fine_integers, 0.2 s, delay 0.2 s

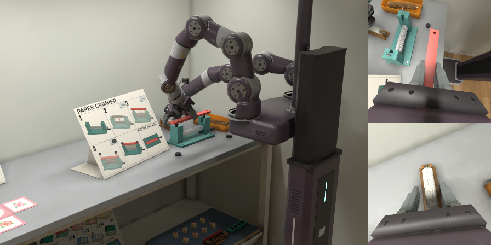R 722 -59 39, 61 -16 -78, -23 -97 2, 52. L 379 135 180, -1 -66 -75, -100 1 0, 25. Base. Camera -997 1594 777, 67 -68 -30, -72 -70 0
72200,-5908,3906,28576,-3277,10059,5212,37886,13526,17964,17931,-18128,6726,2534,0,0,0

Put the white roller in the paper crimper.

72334,-5896,3084,28565,-3269,10142,5212,37877,13542,18001,17926,-18125,6729,0,1,3,2
